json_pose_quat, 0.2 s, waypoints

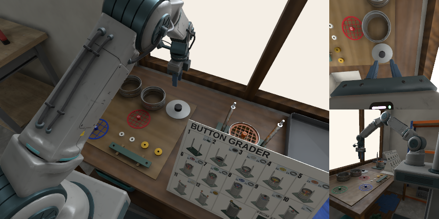R 658 -107 181, 0 0 -100, 100 -10 0, 33. Base. Camera 59 -264 753, 59 21 -78, 35 -94 2
{"arm": {"position": [0.658, -0.107, 0.181], "rotation": [0.000, -0.741, -0.672, 0.002], "gripper": 0.033}, "base": [0.000, 0.000, 0.000]}

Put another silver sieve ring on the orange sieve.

{"arm": {"position": [0.677, -0.055, 0.161], "rotation": [0.001, -0.693, -0.721, -0.001]}}
